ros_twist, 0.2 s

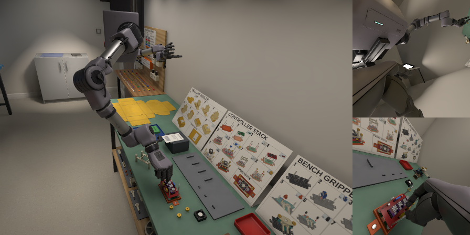R 161 -624 74, 2 -16 -99, 57 -81 14, 0, tips 15 35 124, 21 58 126, 5 44 74, -11 40 66, -27 38 59. L 359 107 497, 74 -64 18, 66 65 -39, 96, tips 15 12 123, 26 -105 124, 5 -106 125, -16 -106 122, -40 -102 103. Base. Camera 7 -1305 727, 24 87 -44, 97 -23 7

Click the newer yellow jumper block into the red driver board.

right_twist: {linear: {x: -0.052, y: 0.043, z: -0.033}, angular: {x: 0.18, y: 0.08, z: -0.11}}
right_gripper: {position: 0.001}
right_thumb: {thumb_x: 0.000, thumb_y: 0.000, thumb_z: 0.000}
right_index: {index_x: 0.000, index_y: 0.000, index_z: 0.000}
right_middle: {middle_x: 0.000, middle_y: 0.000, middle_z: 0.000}
right_ring: {ring_x: 0.000, ring_y: 0.000, ring_z: 0.000}
right_little: {little_x: 0.000, little_y: 0.000, little_z: 0.000}
left_twist: {linear: {x: 0.000, y: 0.000, z: 0.000}, angular: {x: 0.00, y: 0.00, z: 0.00}}
left_gripper: {position: 0.096}
left_thumb: {thumb_x: 0.000, thumb_y: 0.000, thumb_z: 0.000}
left_index: {index_x: 0.000, index_y: 0.000, index_z: 0.000}
left_middle: {middle_x: 0.000, middle_y: 0.000, middle_z: 0.000}
left_ring: {ring_x: 0.000, ring_y: 0.000, ring_z: 0.000}
left_little: {little_x: 0.000, little_y: 0.000, little_z: 0.000}
cmd_vel: {linear: {x: 0.000, y: 0.000}, angular: {z: 0.00}}
